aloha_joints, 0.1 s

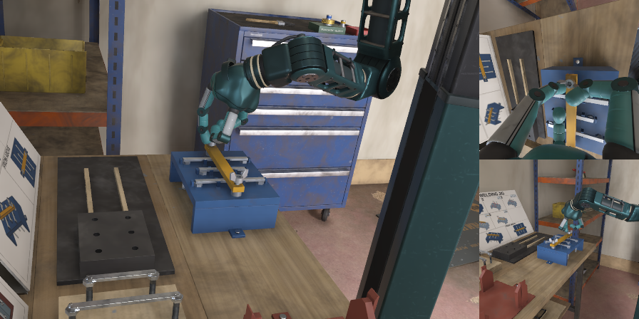R joints -53 -18 125 -56 -74 -119, 353 129 103, 41 -6 -91, -90 13 -42, 12, tips 0 5 150, 17 10 112, -17 10 113. Torso joints 737. Base. Camera 213 987 442, 7 -91 -40, -98 -14 13
[-0.927, -0.306, 2.189, -0.973, -1.289, -2.085, 0.08, 0.000, 0.005, 0.150, 0.017, 0.010, 0.112, -0.017, 0.010, 0.113, 0.737, 0.000, 0.000, 0.000]

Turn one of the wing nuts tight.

[-0.863, -0.336, 2.208, -0.948, -1.232, -2.111, 0.07, 0.000, -0.002, 0.154, 0.017, 0.010, 0.112, -0.017, 0.010, 0.113, 0.737, 0.000, 0.000, -0.001]
